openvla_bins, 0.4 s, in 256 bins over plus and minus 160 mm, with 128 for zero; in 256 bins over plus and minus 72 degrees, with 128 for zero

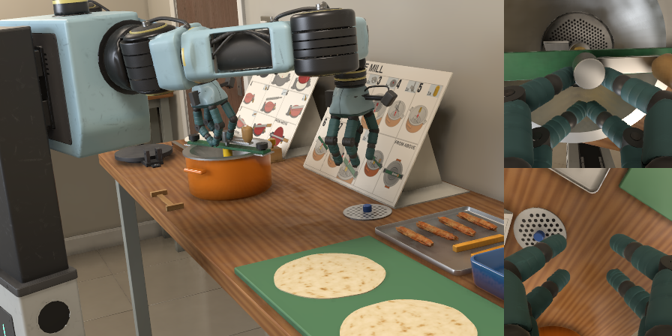R 193 -24 1376, 8 96 26, -61 25 -75, 36, tips 19 -26 131, 19 26 131, -19 26 131, -19 -26 131. L -76 -70 1694, 25 94 24, 70 -1 -71, 14, tips 18 15 129, 19 -16 129, -19 -6 131, -19 4 131. Base. Camera 490, -8 -96 -25

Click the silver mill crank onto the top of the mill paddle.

128 128 128 128 128 128 82 128 128 128 128 128 128 128 128 128 128 128 128 128 131 129 128 128 128 0 128 128 128 128 128 128 128 128 128 128 128 128 128 128 128
